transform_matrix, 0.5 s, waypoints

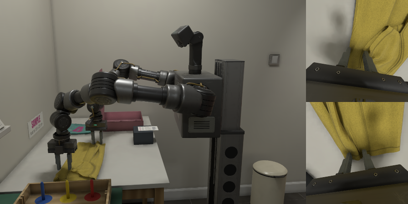R 564 -90 22, 0 0 -100, 100 -1 0, 30. L 645 221 28, 0 0 -100, -100 1 0, 35. Base. Camera 271 1254 534, -1 -98 -21, -100 1 0
right matrix: 0.014 1.000 -0.001 0.564 1.000 -0.014 -0.002 -0.090 -0.002 -0.001 -1.000 0.022; gripper: 0.030
left matrix: -0.011 -1.000 0.001 0.645 -1.000 0.011 -0.003 0.221 0.003 -0.002 -1.000 0.028; gripper: 0.035
base: 0.000 0.000 0.000

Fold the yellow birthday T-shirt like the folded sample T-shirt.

right matrix: 0.014 1.000 0.001 0.590 1.000 -0.014 -0.003 -0.090 -0.003 0.001 -1.000 0.044
left matrix: -0.011 -1.000 0.005 0.665 -1.000 0.011 -0.002 0.220 0.002 -0.005 -1.000 0.054
base: 0.000 0.000 -0.001
